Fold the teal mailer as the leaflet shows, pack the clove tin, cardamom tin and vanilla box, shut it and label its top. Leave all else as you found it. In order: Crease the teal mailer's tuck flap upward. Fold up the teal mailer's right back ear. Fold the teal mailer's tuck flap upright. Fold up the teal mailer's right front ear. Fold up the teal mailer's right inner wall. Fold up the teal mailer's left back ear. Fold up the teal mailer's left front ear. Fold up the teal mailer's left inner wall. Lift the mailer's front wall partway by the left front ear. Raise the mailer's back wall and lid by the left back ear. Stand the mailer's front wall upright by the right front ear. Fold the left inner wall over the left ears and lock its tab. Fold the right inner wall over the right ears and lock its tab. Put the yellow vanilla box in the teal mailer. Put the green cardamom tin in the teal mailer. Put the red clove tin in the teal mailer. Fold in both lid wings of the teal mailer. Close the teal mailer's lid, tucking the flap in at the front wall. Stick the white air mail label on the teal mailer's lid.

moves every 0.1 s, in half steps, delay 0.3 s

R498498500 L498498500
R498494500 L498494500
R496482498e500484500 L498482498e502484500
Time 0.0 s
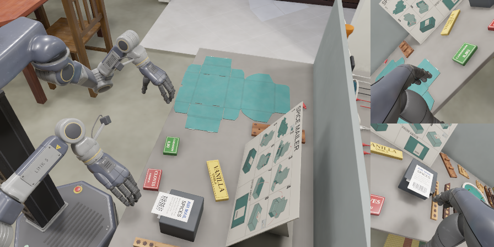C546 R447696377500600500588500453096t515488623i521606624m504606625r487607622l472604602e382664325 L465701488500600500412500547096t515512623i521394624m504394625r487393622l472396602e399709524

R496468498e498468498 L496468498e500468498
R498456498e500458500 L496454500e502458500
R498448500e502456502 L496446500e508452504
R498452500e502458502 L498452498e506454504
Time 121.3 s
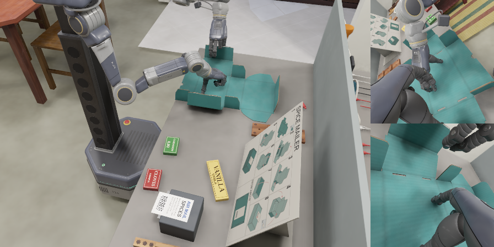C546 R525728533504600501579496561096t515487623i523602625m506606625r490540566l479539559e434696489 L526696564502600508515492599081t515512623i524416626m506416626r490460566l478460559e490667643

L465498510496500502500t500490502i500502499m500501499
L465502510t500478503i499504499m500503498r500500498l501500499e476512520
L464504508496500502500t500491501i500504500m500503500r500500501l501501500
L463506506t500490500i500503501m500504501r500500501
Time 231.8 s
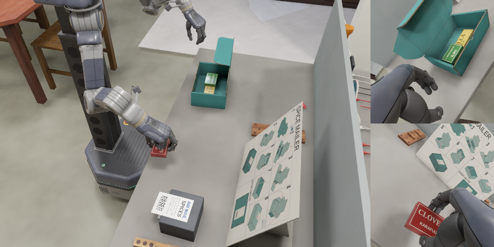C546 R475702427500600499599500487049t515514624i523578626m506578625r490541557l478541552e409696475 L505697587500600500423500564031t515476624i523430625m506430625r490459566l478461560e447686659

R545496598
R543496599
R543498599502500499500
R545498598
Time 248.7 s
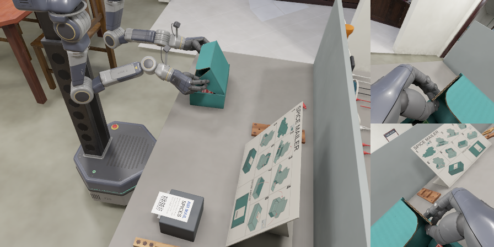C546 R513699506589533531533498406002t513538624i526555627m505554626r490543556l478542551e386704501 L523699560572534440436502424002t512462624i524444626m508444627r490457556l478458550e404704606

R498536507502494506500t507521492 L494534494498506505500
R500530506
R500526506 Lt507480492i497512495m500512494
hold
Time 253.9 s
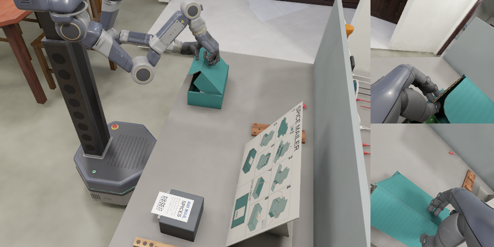C546 R514686528475597505595526481044t515517624i524577626m506576625r490540566l478539559e450681505 L520705560569532436432500427004t514465624i524445626m506447626r490459560l479459555e394702601

Lt501506500i501490500m500491500r500500501l500500501
Lt501512500i501484500m500486500r500501503l500501502
Lt500508500i499488499r500502503l500502503
Lt500504500i499495499r500501503l501501503
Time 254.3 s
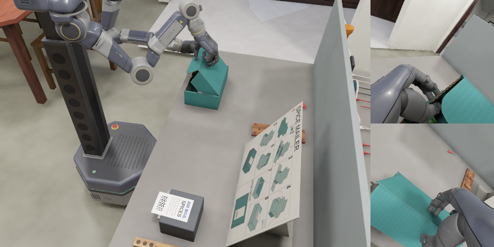C546 R513686528475597505595525480044t515517624i524576626m506577625r490540566l478539559e450682505 L520703560568533435431500428011t514468624i524442626m506443626r490459560l479459555e395702602

hold
R496500499i500499500 L495498504503502501500r500500502l500500502
R487500500499508498500 L484492510506508504500
R481500501497512492500m500499500 L471484515507514508500l500500501
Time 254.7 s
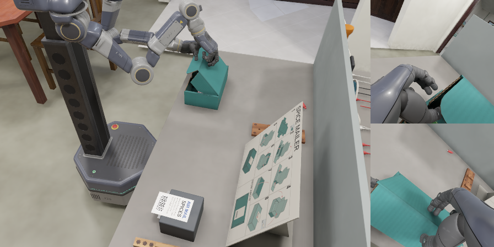C546 R513686528475597505595525480044t515517624i524576626m506577625r490540566l478539559e450682505 L520703559568534435431500428032t515477624i524429625m506430626r490460564l479461558e395702602

R483500500498508488500 L460476523512520510500r500500501
R491500499498502488500 L455472529517526511500
R494504500495500487500m500499500 L458474530519528512500
R492508503494500483500 L464476530522528513500
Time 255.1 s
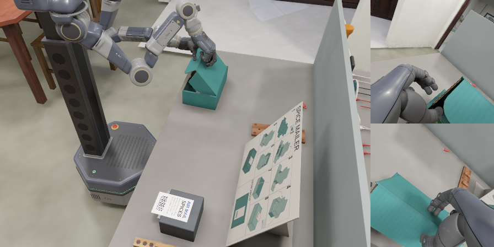C546 R511687528479598505594521475044t515517624i524576626m506577626r490540566l478539559e448684505 L516701562561540432426500433032t515476624i524430625m506430626r490460565l479461559e393701603

R486514503494500477500 L470480530524528513500
R481518505492500471500 L475482530526526512500
R479520506490500467500i500501500 L477484530527526509500
R482520504492500467500 L479488525524526506500
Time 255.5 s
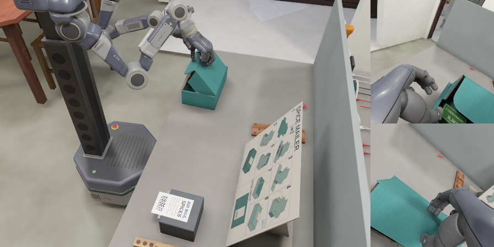C546 R510688529492600502596509474043t515518624i524576626m506576626r490540566l478539559e444688504 L507697569542555428413501450032t515476624i524430625m506430626r491460566l479461560e390700605

R486516503493500470500 L485494518518520504500
R490514502494500477500 L490496512516516503500
R490514502495500481500t500499500m500500499 L493498509513514502500
R492516501494500479500 L493498509513514502500
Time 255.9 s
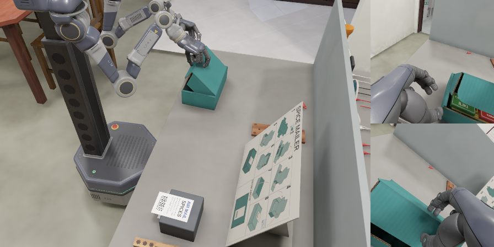C546 R507692529516599496595484474043t515518624i524576625m506576626r490540566l478539559e430696502 L501694575525570433405503468032t515476624i524430625m506430626r491460566l479461560e397702605

R490520502492500473500 L489498510519518499500
R488522502490502467500t500498501 L485496512523524498500
R487524500490502465500i500499500 L485498512525528499500
R490526502490500465500m500500501 L487500511525528499500
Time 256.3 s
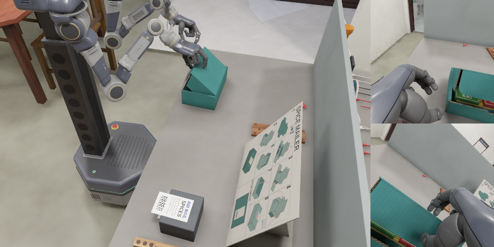C546 R506695530535593491590464475043t515518624i524577625m506576625r490540566l478539559e415702500 L499694578516579441402506481032t515476624i524430625m506430626r491460566l479461560e403704605

R490528502490500465500 L488500509525526497500
R490528502491500469500 L488500507525526497500
R490526502493500475500t500498500 L486502507525528497500
R492522501495498481500 L486502507524528496500
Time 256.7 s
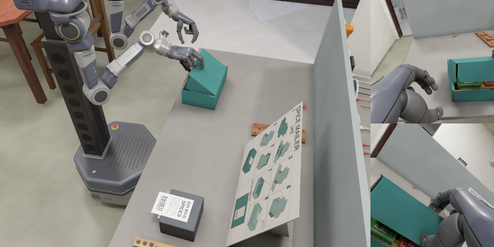C546 R505698530555582484579443478044t515518625i524576626m506576625r490540566l478539559e402704499 L496694581507588453400508501032t515476624i524430625m506430626r491460566l479461560e409704605

R494518502498498488500 L488502507524526496500
R496514501498500494500m500499499 L488502507520524497500
R498510501t501499499 L492500503513516500500
hold
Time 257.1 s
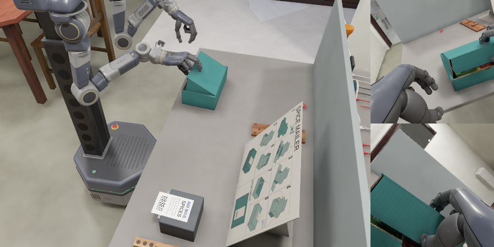C546 R503702530568571481568429481045t515517625i524577626m506577626r490540566l478539559e390704499 L493695583501595469403509523032t515476624i524430625m506430626r491460566l479461560e414705605

R500504500500500500500 L497500499500500500500
Rt501500500i499498499
Rt500504500i500497499r500500499
Ri500497500m500498500r500500497l501500498
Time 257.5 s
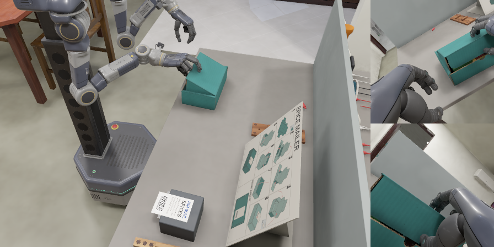C546 R503703530569569481567428482046t515516624i524577626m506577625r490540566l478539559e388704498 L492696584499597477406507533032t515476624i524430625m506430626r491460566l479461560e418704605

R494500500503504508500 L496500501506508498500
R484500504508508521500r500500497l501500497 L491500503516518496500
R485500505508508527500r500501498 L487500505520522497500
R489500504506504523500m500497499r500501498l500501498 L489500504516518498500
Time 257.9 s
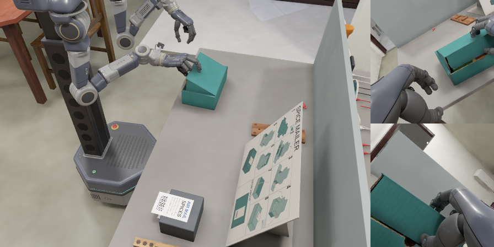C546 R503703530569570481567429481044t515518624i524577625m506577625r490540564l479539558e388704498 L492696584499597477406507533032t515476624i524430625m506430626r491460566l479461560e417704605

R492502503506500521500r500501498 L491502503512514498500
R494500502506500521500 L491502503512514498500
R496502499508500523500m500498500 L491500503512514498500
R496504499510500528500 L492500503512514498500
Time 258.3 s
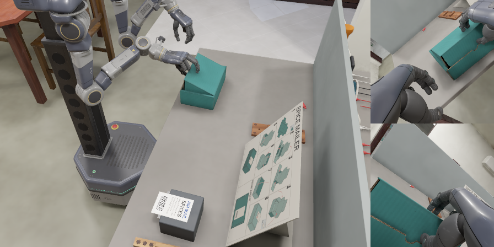C546 R500704531555582482578442475044t515518624i524577626m506577625r490541562l479540556e394704499 L490696586499599490412504547032t515476624i524430625m506430626r491460566l479461560e419704606

R496506499510500535500t500498501i499500500m500499501r500499505l500499504 L494500502510512498500
R498506501511500536500m500499500
R498508501510500535500l500499504
R498510501512500532500i501500500
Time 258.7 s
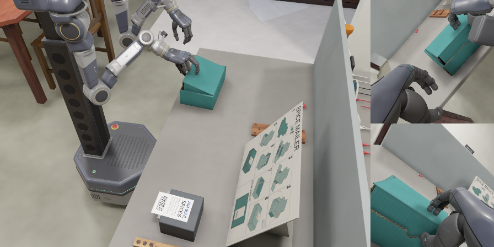C546 R499705532535593489589464471043t515519624i524576626m507577625r490541562l479540556e405704499 L489697587500600499418500557032t515476624i524430625m506430626r491460566l479461560e421704606

R498510501510500528500i501500500m500497500
R497510499508500523500
R497514499506500517500
R499514498505500513500
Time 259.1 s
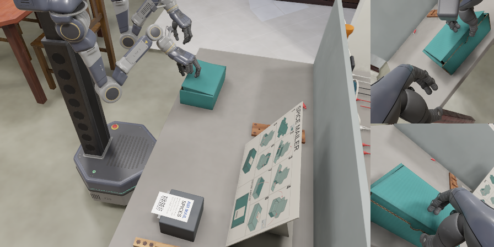C546 R498707532514599496594486469045t515517625i524576626m507578626r490540566l479539560e414702500 L489697587500600500418500558032t515476624i524430625m506430626r491460566l479461560e421704606

R498514501503500509500m499497500
R498514501
R497512499501500502500m499497500
Ri500501500m500497500
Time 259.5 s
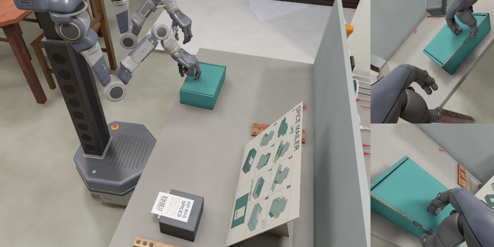C546 R498709532501600500595499469044t515517625i524576626m507577626r490540566l479539560e419701501 L489697587500600500418500557032t515476624i524430625m506430626r491460566l479461560e421704606

hold
Rm500498500
R496510499
Ri500502500
R496504499t500506499i500496500m500495500
